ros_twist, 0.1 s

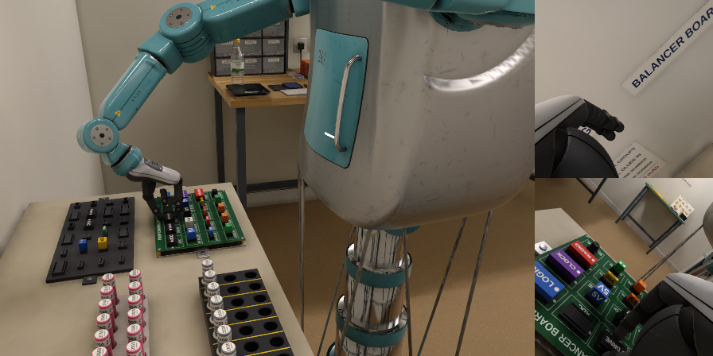R 388 -219 33, -7 1 -100, -100 -1 7, 8, tips 16 31 124, 16 63 126, 7 45 63. L 517 -36 506, 0 0 -100, -100 0 0, 96, tips 15 12 123, 21 -106 124, 4 -106 125. Base. Camera 397 654 476, -23 -89 -39, -97 25 0

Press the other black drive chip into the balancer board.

right_twist: {linear: {x: -0.001, y: 0.000, z: 0.045}, angular: {x: 0.00, y: 0.00, z: 0.00}}
right_gripper: {position: 0.013}
right_thumb: {thumb_x: 0.000, thumb_y: 0.000, thumb_z: 0.000}
right_index: {index_x: 0.000, index_y: 0.000, index_z: 0.000}
right_middle: {middle_x: 0.000, middle_y: 0.000, middle_z: 0.021}
left_twist: {linear: {x: 0.000, y: 0.000, z: 0.000}, angular: {x: 0.00, y: 0.00, z: 0.00}}
left_gripper: {position: 0.096}
left_thumb: {thumb_x: 0.000, thumb_y: 0.000, thumb_z: 0.000}
left_index: {index_x: 0.000, index_y: 0.000, index_z: 0.000}
left_middle: {middle_x: 0.000, middle_y: 0.000, middle_z: 0.000}
cmd_vel: {linear: {x: 0.000, y: 0.000}, angular: {z: 0.00}}
